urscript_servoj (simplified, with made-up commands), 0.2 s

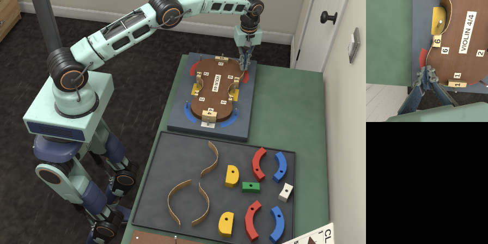R joints -38 66 2 44 -2 70 110, 565 431 74, 1 1 -100, -94 -34 -1, 1. Torso joints 407. Base. Camera 578 -859 1150, -14 65 -75, 98 20 0
servoj([-0.6667, 1.1474, 0.0307, 0.7631, -0.0302, 1.2187, 1.9177])
rq_move(253)
set_torso([0.407])
set_base([0.000, 0.000, 0.0000])

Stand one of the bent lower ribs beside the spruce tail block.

servoj([-0.6666, 1.1494, 0.0308, 0.7605, -0.0301, 1.2208, 1.9174])
rq_move(225)
